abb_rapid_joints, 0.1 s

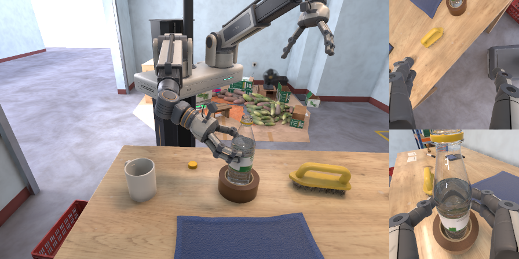R joints 40 79 47 74 -58 -2, 617 -388 139, 88 32 -34, 34 -94 0, 52, tips 0 -36 145, 12 32 146, -12 33 146. L joints -12 117 142 20 -100 11, 585 -31 345, 18 -39 -91, -97 9 -23, 126, tips 0 75 145, 12 -74 147, -12 -74 147. Torso joints 687. Camera 888 -802 462, -65 59 -48, 67 74 0
T_ROB_R: MoveAbsJ [40.2,78.5,47.2,73.7,-58.1,-1.5], vmax, fine, tool0;
T_ROB_R: g_MoveTo 51.7;
T_ROB_R: Set_thumb [0.0,-36.2,145.0];
T_ROB_R: Set_index [11.5,32.1,146.4];
T_ROB_R: Set_middle [-11.5,33.1,146.1];
T_ROB_L: MoveAbsJ [-12.2,116.6,141.6,20.2,-100.3,10.9], vmax, fine, tool0;
T_ROB_L: g_MoveTo 126.1;
T_ROB_L: Set_thumb [0.0,75.2,145.4];
T_ROB_L: Set_index [11.5,-74.1,146.5];
T_ROB_L: Set_middle [-11.5,-74.1,146.5];
Set_torso [686.6];

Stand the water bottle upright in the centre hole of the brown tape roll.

T_ROB_R: MoveAbsJ [40.2,76.6,50.5,74.8,-57.6,-3.7], vmax, fine, tool0;
T_ROB_R: g_MoveTo 36.9;
T_ROB_R: Set_thumb [0.0,-17.8,141.2];
T_ROB_R: Set_index [11.5,17.1,143.4];
T_ROB_R: Set_middle [-11.5,19.1,143.4];
